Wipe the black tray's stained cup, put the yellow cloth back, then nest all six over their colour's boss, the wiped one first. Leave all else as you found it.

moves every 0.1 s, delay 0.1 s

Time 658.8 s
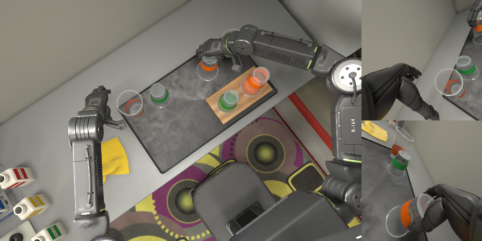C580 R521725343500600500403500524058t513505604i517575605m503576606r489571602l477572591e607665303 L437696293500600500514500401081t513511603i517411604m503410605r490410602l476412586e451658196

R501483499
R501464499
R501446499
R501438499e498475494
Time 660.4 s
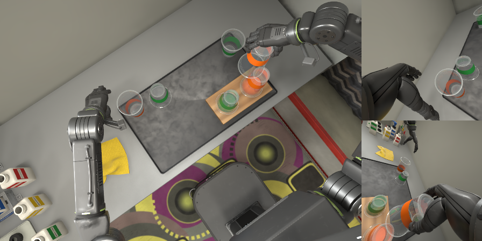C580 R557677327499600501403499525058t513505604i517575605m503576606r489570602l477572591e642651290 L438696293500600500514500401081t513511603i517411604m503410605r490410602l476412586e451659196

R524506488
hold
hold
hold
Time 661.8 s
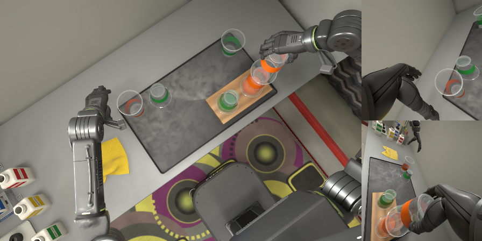C580 R565678324500600500403500524058t513505604i517575605m503576606r489570602l477572591e651657286 L438696293500600500514500401081t513511603i517411604m503410605r490410602l476412586e451659196

R500529498
R501542498
R501546499e505513500
R501548499e504512500
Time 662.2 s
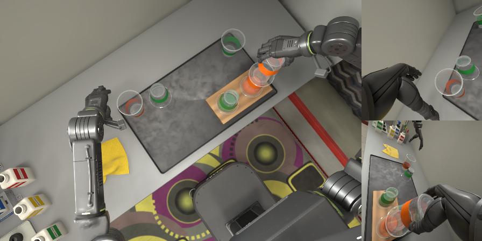C580 R565686323500600500403500524058t513505604i517575605m503576606r489570602l477572591e652660286 L437696293500600500514500401081t513511603i517411604m503410605r490410602l476412586e451659196

R501549499e504512500
R501549498e502512501
R501548498
R501543498
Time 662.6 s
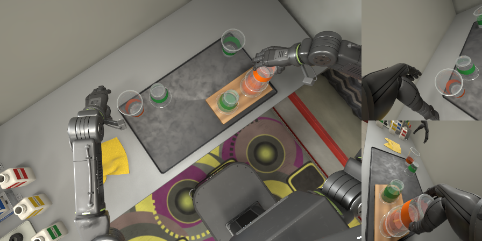C580 R565703324500600500403500524058t513505604i517575605m503576606r489570602l477572591e654665286 L438696293500600500514500401081t513511603i517411604m503410605r490410602l476412586e451659196

R500537498
R500527498
R500519499
R501511499
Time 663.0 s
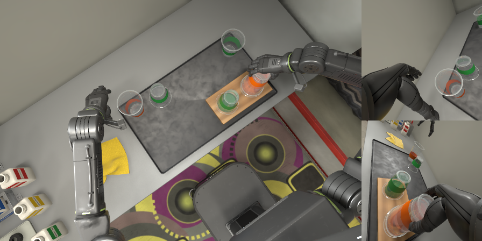C580 R565716323500600500403500524058t513505604i518575605m503576606r489570602l477572591e654668286 L438696293500600500514500401081t513511603i517411604m503410605r490410602l476412586e451659196

hold
hold
R500501499
hold
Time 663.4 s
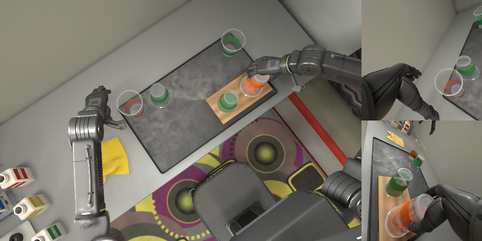C580 R565719323500600500403500524058t513504604i518575605m503576606r489571602l477572591e655669286 L437696293500600500514500401081t513511603i517411604m503410605r490410602l476412586e451659196

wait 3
Rt499506500 L508510504
R500498499t500502500i500499500m500499500r500499500 L516519510e504501509
R500486499t500499500i500501500m500501500r500501500 L524528515
R500470499t500499500l500501500 L528532517
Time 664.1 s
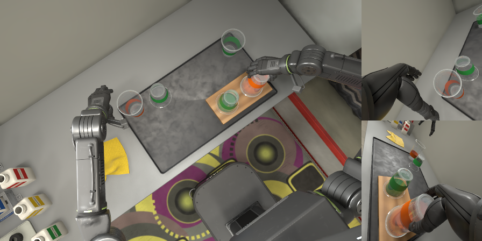C580 R565719323500600500403500524059t513504604i518575605m503576606r489571602l477572591e654669286 L440698295500600500514500401081t513511603i517411604m503410605r490410602l476412586e451659197

R501456499t500499500i500502500m500502500r500502500l500502500 L526530515
R500448498t500498500i500503500m500503500r500503500l500503500 L521524512
R500452498t500496500i500504500m500504500r500504500 L512514506
R500461498t500490500i500507500m500509500r500513500l500509497 L506507502
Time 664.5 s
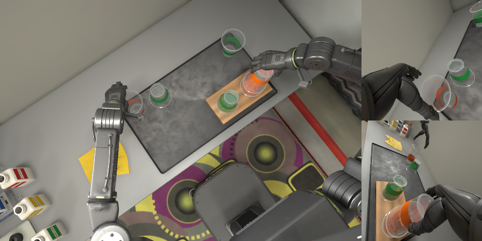C580 R565706324500600500403500524063t513502604i518578605m503578606r489573602l477574591e655667286 L449708300500600500514500401081t513511603i517411604m503410605r490410602l476412586e453661202

R500476498t500489499i500509499m500509500l500511495
Rl500510495
Rr500505500
Rt500499500
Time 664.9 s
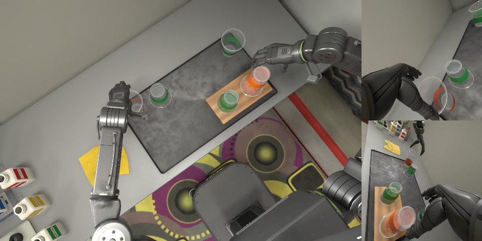C580 R565695323500600500403500524080t512491604i518587605m503588606r489585602l477584588e654664286 L450710301500600500514500401081t513511603i517411604m503410605r490410602l476412586e453662203

hold
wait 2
R499500499 L499500498
hold
hold
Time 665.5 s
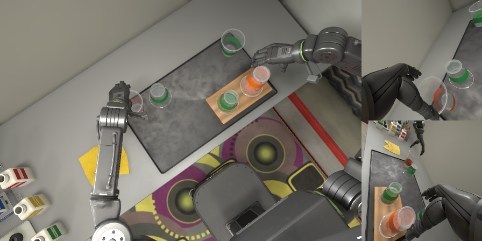C580 R565695323500600500403500524080t512490604i518588604m503588606r489588602l477585587e654664286 L450710301500600500514500401081t513511603i517411604m503410605r490410602l476412586e453662203

L499501498
R500501499
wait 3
Li500499500
Lt500505498i500494497m500497498r500499500
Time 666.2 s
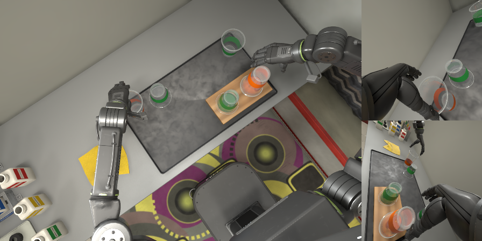C580 R565695324500600500403500524080t512490604i518588604m503588606r489588602l477585587e653664286 L449710301500600500514500401081t513511603i517411604m503410605r490410602l476412586e453662203

Lt499512494i500486493m500490495r500493497l500496498
Lt499517490i500485490m500485491r500489494l499490493
Lt499515489i500485489m500486490r500483488l499488490
Lt501509492i500490491m500490492r500488491l499487488
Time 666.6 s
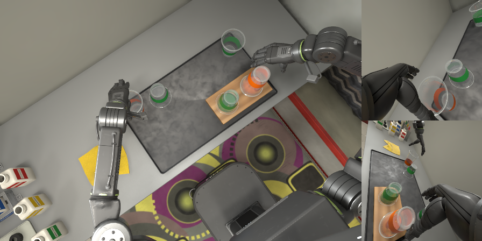C580 R565695324500600500403500524080t512490604i518588604m503588606r489588602l477585587e653664286 L450710301500600500514500401081t512525596i517398598m503398598r490401598l476407582e453662203

Lt501504495m500493494
Li501495494r500495496
Li501498498l499497496
L500506499t500496504i500506504m500505504r500504503l501502502
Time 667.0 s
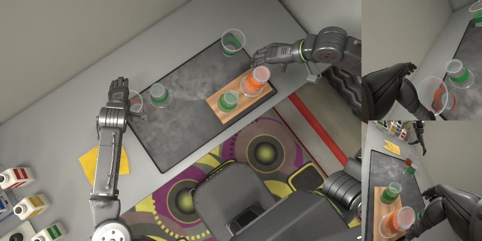C580 R565695324500600500403500524080t512490604i518588604m503588606r489588602l477585587e653664286 L450710301500600500514500401081t513531589i518389590m503390591r490390589l475397572e453662203

L500518499i500507505m500505504
L500528499t500496504m500505504
L501532498t500499500m500500499
L500527498t500494503i500504502m500501500
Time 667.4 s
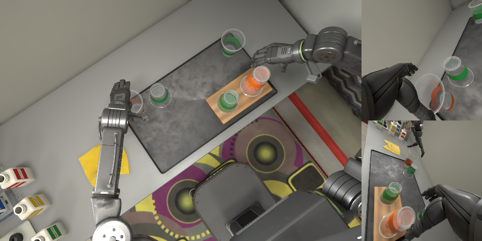C580 R565695324500600500403500524080t512490604i518588604m503588606r489588602l477585587e653664286 L449716301500600500514500401081t513527593i518396594m503395595r490395593l476400576e453664203

L501517498t500499501i500500501m500501501
Lt500498501i500502501e501501502
Lt500503498i500499499m500500501
Lt500501499i500499499
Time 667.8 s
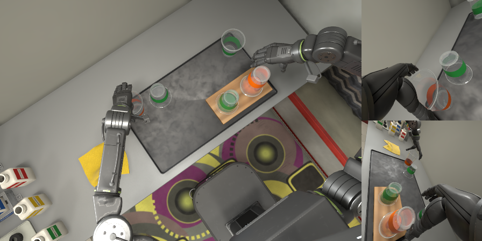C580 R565695324500600500403500524080t512490604i518588604m503588606r489588602l477585587e653664286 L450722301500600500514500401081t513525595i518398596m503395596r490395593l476400576e453667204

hold
Lt499497502i500503503m500505504r500505504l500505505
Li500504503
Li500505504m500506504r500505504
L500500499t500498502i500506504m500506504r500506504l500504503
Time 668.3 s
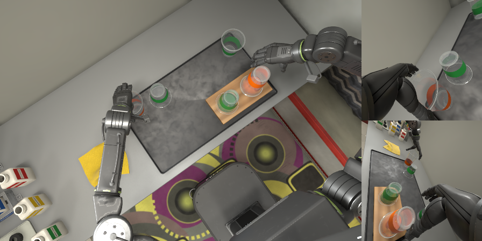C580 R565695324500600500403500524080t512490604i518588604m503588606r489588602l477585587e653664286 L450722301500600500514500401081t512523595i518399597m503399599r490399596l476404580e453667204

Li500506504m500506504r500506504l500505504
Lt500498502i500507504m500506503r500507503l501508505
Lt500497502i500507504m500506503r500507503l501505504
Lt500495502i500507503m500506502r500506502l500504503
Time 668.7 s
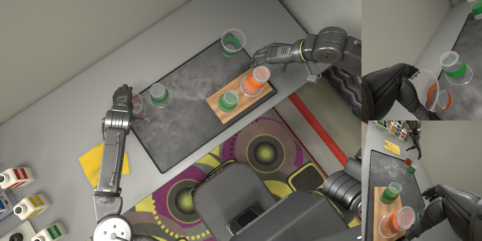C580 R565695324500600500403500524080t512490604i518588604m503588606r489588602l477585587e653664286 L450722301500600500514500401081t512521597i518405601m503405603r490405600l476409583e453667204

Lt500496502i500502500m500505501r500504501
L500501498t500501499i500501500m500505500r500505500l500504502
Lm500505500r500505500l500501501
Li500499500m500506501r500505500
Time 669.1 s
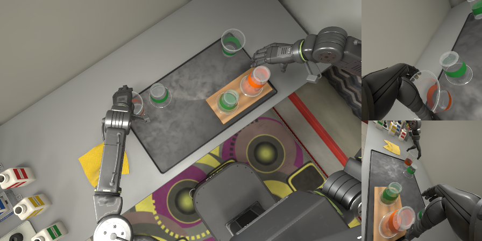C580 R565695324500600500403500524080t512490604i518588604m503588606r489588602l477585587e653664286 L450722301500600500514500401081t512518599i518409603m503413605r490413602l476415587e453667204

Lm500506501r500506500
Lt500501500m500505500r500505500l500504502
Lt500501500m500504500r500505500l500504502
Lt500498501i500502501m500499500r500498500l500501500
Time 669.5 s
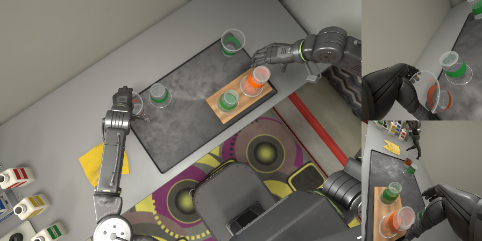C580 R565695324500600500403500524080t512490604i518588604m503588606r489588602l477585587e653664286 L450722301500600500514500401081t512521597i518408603m503419606r490420602l476417588e453667204

Lt500494502i500503501
hold
Lm500501500
hold
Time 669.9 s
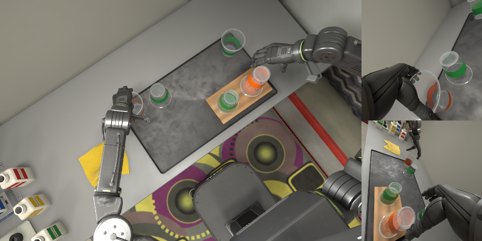C580 R565695324500600500403500524080t512490604i518588604m503588606r489588602l477585587e653664286 L450721301500600500514500401081t512522596i518409603m503418606r490418602l477421590e453667204

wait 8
Lt501498501i500501500m500501500l500499500
Lt500501500i500500501m500499500l500501500
Lt500501499i500499499r500499500l500499500
Lt500502499i500498499m500498500r500498500l500498499
Lt500502498i500497498m500497500r500497500l500499500
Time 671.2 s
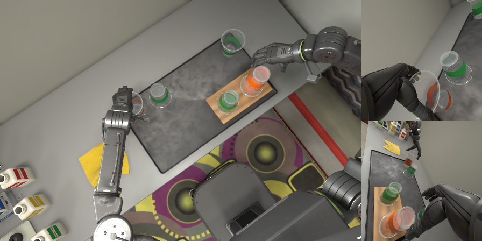C580 R565695324500600500403500524080t512490604i518588604m503588606r489588602l477585587e653664286 L450722301500600500514500401081t512522596i518408603m503417606r490418602l477421590e453667204

Lt500502498i500496498m500497500r500496500l500498499
Lt500505496i500489493m500489497r500490498l500493496
Lt500507494m500484493r500487495l500488493
Lm500487493r500486493l499484489
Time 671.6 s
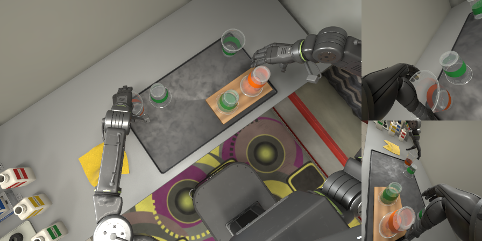C580 R565695324500600500403500524080t512490604i518588604m503588606r489588602l477585587e653664286 L450722301500600500514500401081t512524594i518405601m503414606r490414602l477419589e453667204

Lm500489493
Lm500494496r500492495
Lt500501500l500496497
L500500497t500499502l499496497
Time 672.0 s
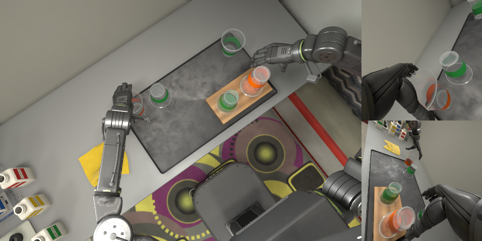C580 R565695324500600500403500524080t512490604i518588604m503588606r489588602l477585587e653664286 L450722301500600500514500401081t512531589i518396595m503396597r490398595l476404580e453667204

L501500494t500498503l499496496
L501501493t500497503
Lt500497503
Lt500497503
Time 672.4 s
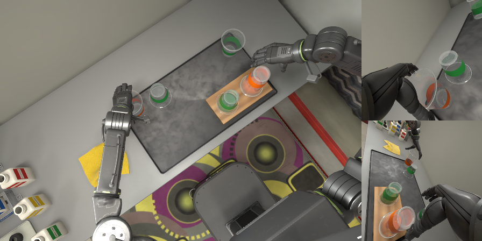C580 R565695324500600500403500524080t512490604i518588604m503588606r489588602l477585587e653664286 L450722300500600500514500401081t512529592i518396595m503395596r490395593l476400576e452667203

hold
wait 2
Lt500495503i500506504m500505504r500505504l501505505
hold
Li500506504m500506504r500506504l500505504
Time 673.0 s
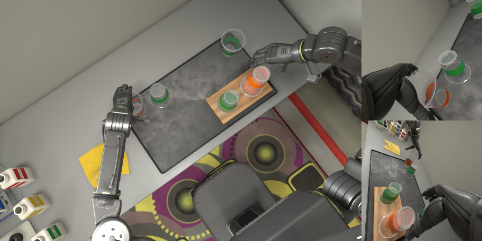C580 R565695324500600500403500524080t512490604i518588604m503588606r489588602l477585587e653664286 L450722300500600500514500401081t512523596i518399597m503398598r490397595l476402578e452667202

Lt500498501i500505503m500506503r500506504l500505504
Lt500498501i500505503m500506503r500506503l500504503
Lt500498501i500505503m500505503r500506503l500505503
Lt500497502i500505503m500505503r500506503l500505503
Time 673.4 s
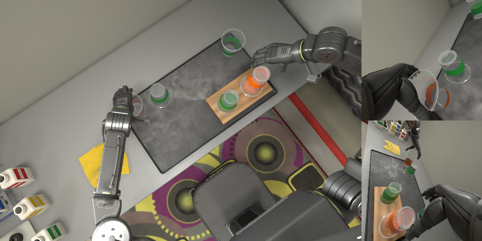C580 R565695324500600500403500524080t512490604i518588604m503588606r489588602l477585587e653664286 L450722300500600500514500401081t512520598i518406601m503405602r490405599l476409583e452667202

Lt500496502i500505503m500505503l500504503
Lt501500500i500501500m500505502r500504502
Lt500501499m500505501r500505501
Lm500505500r500505500l500502501
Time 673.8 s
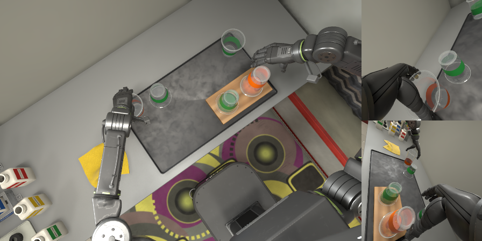C580 R565695324500600500403500524080t512490604i518588604m503588606r489588602l477585587e653664286 L450722300500600500514500401081t513518599i518408603m503411606r490411602l476413586e452666202

Lm500504500r500504500l500503502
Li500499500m500504500r500504500
Lm500505500r500505500l501500500
Ll500502501
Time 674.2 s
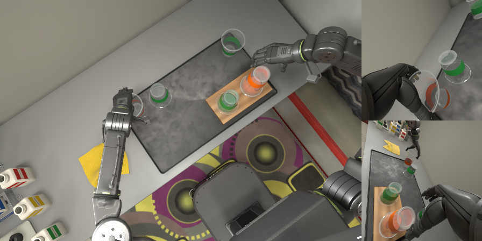C580 R565695324500600500403500524080t512490604i518588604m503588606r489588602l477585587e653664286 L450722300500600500514500401081t512519598i518407602m503417606r490417602l476416588e452667202

Lm500504500r500504500l500503502
Lt500496502i500503501m500499500r500499500l500502501
Lt500495502i500504501m500499500
Lm500501500
Li500502501
